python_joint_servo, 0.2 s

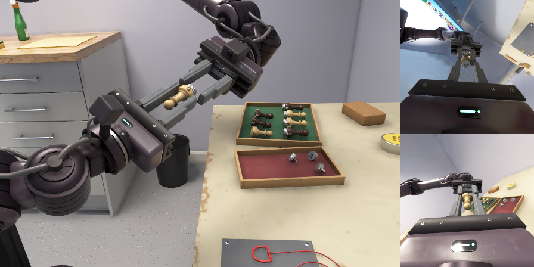R joints 55 8 -87 76 5 32 -93, 441 286 193, -7 98 20, 86 16 -48, 26. L joints 23 91 -46 95 -15 74 83, 441 318 198, 14 -98 -15, 84 20 -50, 31. Torso joints 690. Camera 803 -10 350, -67 61 -43, 69 72 -5
right.servo_j([0.955, 0.137, -1.514, 1.333, 0.084, 0.554, -1.621])
right.gripper.move(0.026)
left.servo_j([0.395, 1.596, -0.795, 1.664, -0.257, 1.297, 1.453])
left.gripper.move(0.031)
torso.move(0.690)

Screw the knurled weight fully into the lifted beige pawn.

right.servo_j([1.026, 0.119, -1.636, 1.288, 0.243, 0.599, -1.997])
right.gripper.move(0.000)
left.servo_j([0.419, 1.604, -0.830, 1.671, -0.226, 1.295, 1.969])
